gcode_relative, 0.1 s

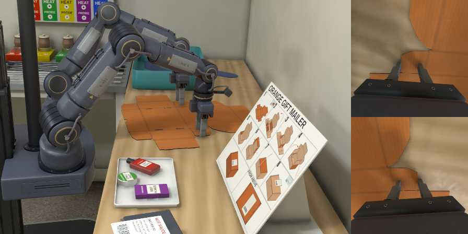R 546 -139 15, 0 6 -100, 0 -100 -6, 45. L 546 175 16, 0 -5 -100, 1 -100 5, 45. Base. Camera 84 -1623 677, 22 90 -37, 97 -23 3

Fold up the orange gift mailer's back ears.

T1 G91 G1 X-1.2 Y-1.7 Z3.5 A0.0 B0.0 C0.0 S44.2
T2 G91 G1 X-0.6 Y-2.6 Z2.8 A0.0 B0.0 C0.0 S43.8
